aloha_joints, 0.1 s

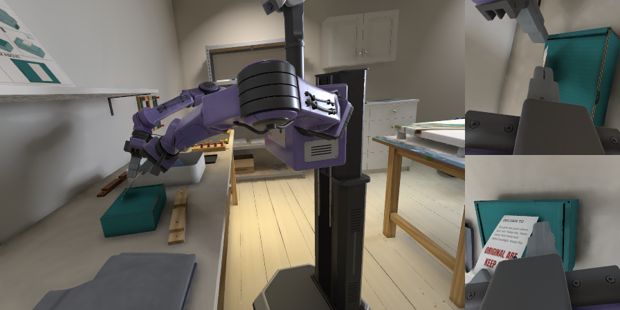R joints 111 20 60 74 -43 -52 51, 651 -24 117, 30 42 -85, 13 -91 -40, 0. L joints 113 46 62 115 -123 -33 3, 586 53 153, 67 -51 -53, -61 1 -79, 0. Torso joints 665. Base. Camera 388 817 363, -11 -96 -25, -99 14 -9
[1.977, 0.802, 1.080, 2.014, -2.154, -0.582, 0.052, 0.00, 1.944, 0.358, 1.040, 1.294, -0.754, -0.902, 0.891, 0.00, 0.665, 0.000, 0.000, 0.000]

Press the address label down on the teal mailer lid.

[1.883, 0.818, 1.098, 2.024, -2.285, -0.590, 0.115, 0.00, 1.913, 0.195, 1.032, 1.162, -0.777, -0.922, 0.980, 0.00, 0.666, 0.000, 0.000, 0.000]
